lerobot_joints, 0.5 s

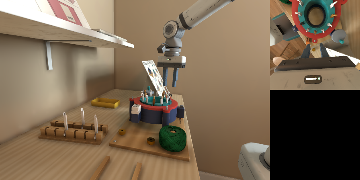R joints 23 7 113 0 61 82, 449 -165 951, -1 1 -100, 97 -26 -1, 33. Torso joints 359. Base. Camera 362 482 1060, 36 -91 -22, -93 -37 3
{"j1.pos": 23.1, "j2.pos": 6.5, "j3.pos": 112.7, "j4.pos": 0.3, "j5.pos": 61.1, "j6.pos": 82.0, "grip.pos": 30, "t1.pos": 359.4, "forward.pos": 0.0, "left.pos": 0.0, "turn_left.pos": 0.0}

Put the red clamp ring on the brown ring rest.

{"j1.pos": 23.2, "j2.pos": 6.8, "j3.pos": 114.1, "j4.pos": 0.2, "j5.pos": 59.0, "j6.pos": 82.4, "grip.pos": 30, "t1.pos": 359.4, "forward.pos": 0.0, "left.pos": 0.0, "turn_left.pos": 0.0}
